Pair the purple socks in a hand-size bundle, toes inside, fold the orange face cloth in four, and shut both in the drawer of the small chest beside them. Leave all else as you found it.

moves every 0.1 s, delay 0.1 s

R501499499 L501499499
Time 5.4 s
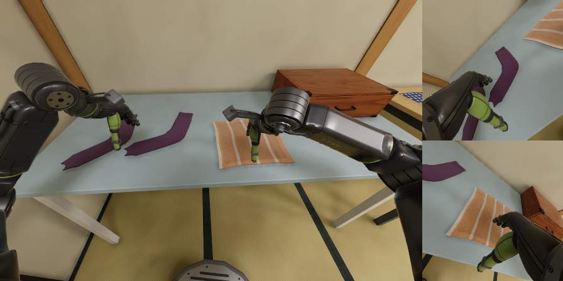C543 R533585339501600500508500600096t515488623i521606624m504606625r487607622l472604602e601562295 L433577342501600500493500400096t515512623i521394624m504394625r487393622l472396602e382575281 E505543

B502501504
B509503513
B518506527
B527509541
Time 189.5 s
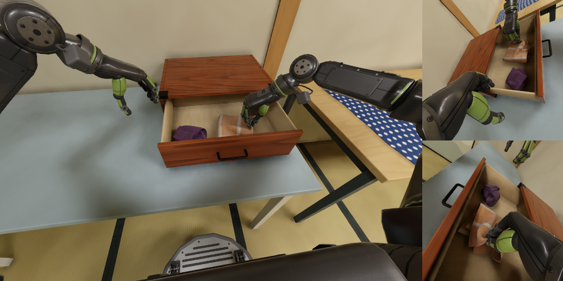C549 R535594355497600500401497510000t515540625i522551626m506550625r488547622l472549609e610543299 L450564341500600500431500428066t515494625i521413626m504413625r487413622l472410609e384552278 E492549

R502512506
R502510506e497501503
R502509505
R501505502
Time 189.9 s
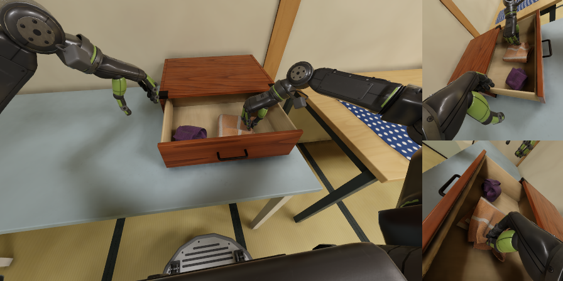C549 R537600358497600500401497510000t515540625i522551626m506550625r488547622l472549609e609545301 L450564341500600500431500428066t515494625i521413626m504413625r487413622l472410609e384552278 E492549

hold
hold
hold
R500498504500499500500
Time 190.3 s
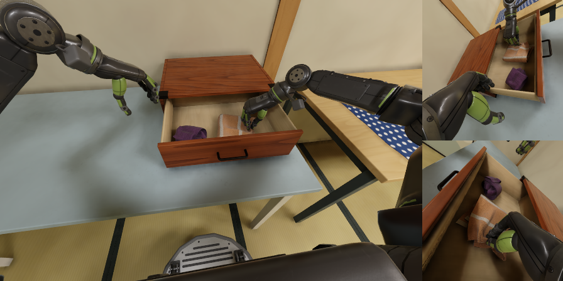C549 R537602359497600501401497510000t515540625i522551626m506550625r488547622l472549609e608546301 L450564341500600500431500428066t515494625i521413626m504413625r487413622l472410609e384552278 E492549

R500498508500498501500
R499499510500498501500
R500500509500498500500
R500499505
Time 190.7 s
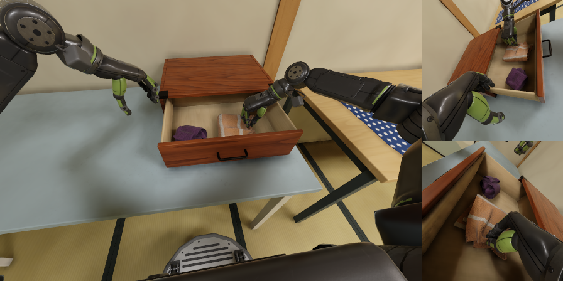C549 R537602363496600500400496508000t515540625i522551626m506550625r488547622l472549609e606546303 L450564341500600500431500428066t515494625i521413626m504413625r487413622l472410609e384552278 E492549

hold
hold
R501498499t506543475i496475487
R502498499t504530485i498486493m498497497r499507501l498506501
R503498499t501501497i499507500m499514500r498520502l498517502
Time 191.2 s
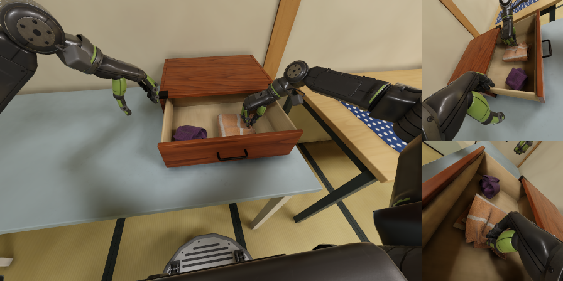C549 R537602364496600500400496507000t515540625i522552626m506550625r488547622l472549609e605546304 L450564340500600500431500428066t515494625i521413626m504413625r487413622l472410609e384552278 E492549

R503497499t500479500i500521500m498525500r499529501l500525500
R503493499t500474500i498520499m499522500r500521500
R503488498t500475500i498521498m499516500r501509498l501513499
R503483496500500501500t500491499i499509499m500506500r501504498l502507499
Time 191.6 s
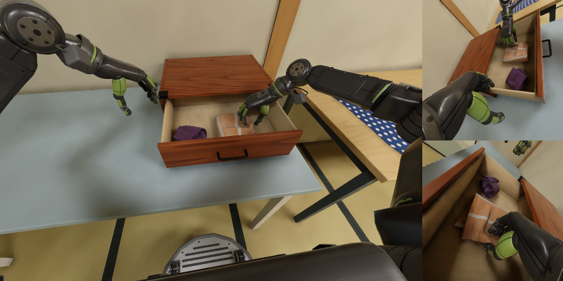C549 R538600363496600500400496507036t515521625i522571626m504573625r487574623l471573610e606546303 L450564340500600500431500428066t515494625i521413626m504413625r487413622l472410609e384552278 E492549

R502480493500500502500t500499500m500501500l501504499
R500482487500501504500
R499487482501502505500i500499500
R499493480501502506500e514499485
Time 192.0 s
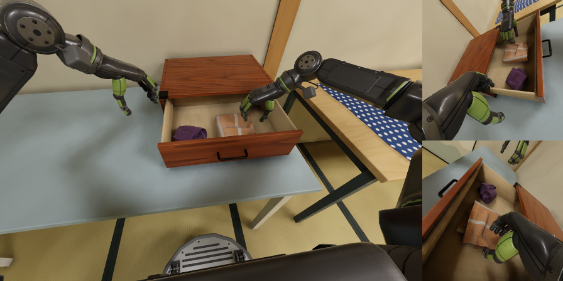C549 R539593361493600500401493508045t515516624i521577625m504576625r488576621l472578609e609545301 L450564340500600500431500428066t515494625i521413626m504413625r487413622l472410609e384552278 E492549

R499496482500502505500
R498498489500501503500
hold
hold
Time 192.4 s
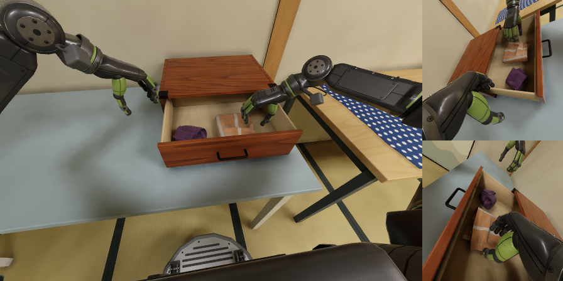C549 R538591354486599502401486510045t515517625i521577625m504576625r488577621l472579609e614545295 L450564341500600500431500428066t515494625i521413626m504413625r487413622l472410609e384552278 E492549

R500499499
R500500499500499500500
R501504503500496502500
R501510507500491503500
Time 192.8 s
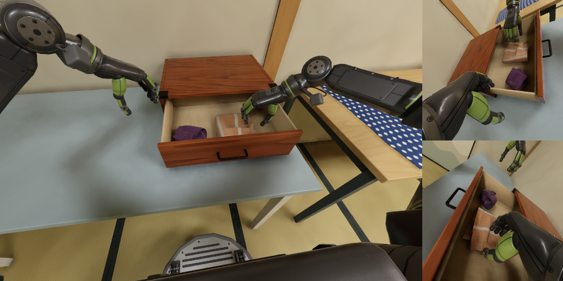C549 R538592354486599501401486509045t515517625i521577625m504576625r488577621l472579609e614545295 L450564341500600500431500428066t515494625i521413626m504413625r487413622l472410609e384552278 E492549

R501515511500488504500
R501518512500487504500
R501519508500490503500
R500517503500495502500
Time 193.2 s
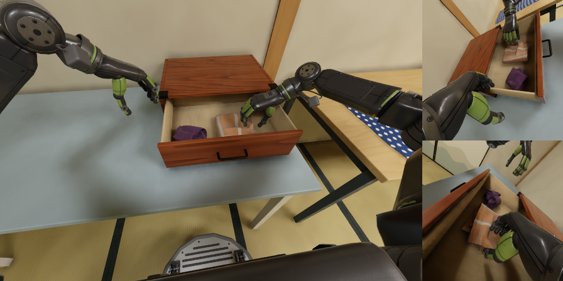C549 R539599359480598498402480492045t515517625i521577625m504576625r488577621l472579609e609549300 L450564341500600500431500428066t515494625i521413626m504413625r487413622l472410609e384552278 E492549

R500514500
R500511499
R500506499
hold
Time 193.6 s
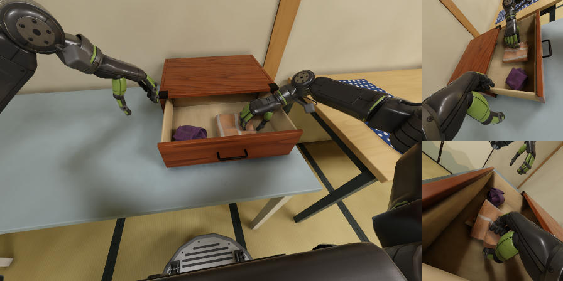C549 R539604360479598498403479490045t515517625i521577625m504576625r488577621l472579609e608553302 L450564340500600500431500428066t515494625i521413626m504413625r487413622l472410609e384552278 E492549

Ri500499501
Rt499501500
R500503499t499505499i500495500m500495500r500495500l500494500
R499503499t499505500i500494500
R498503499500500500500t500505500i500494500r500495500l500494500
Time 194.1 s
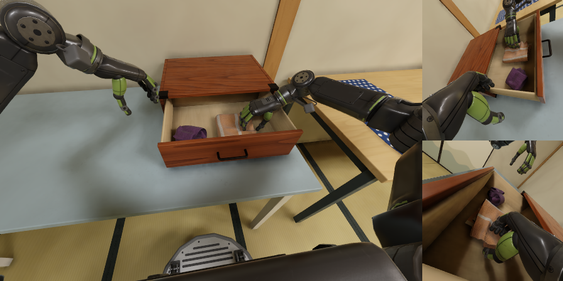C549 R539604360479598498403479490041t515519624i521575626m504574625r488575621l472576609e608553303 L450564341500600500431500428066t515494625i521413626m504413625r487413622l472410609e384552278 E492549

R498502499t500504500i500494500m500495500r500495500l500494500
R498502498t500504500i500493499m500495500r500495500l500495500
R498502498t500504500i500493499r500495500l500495500
R499502499t500504500i500494500m500495500r500495500l501495500
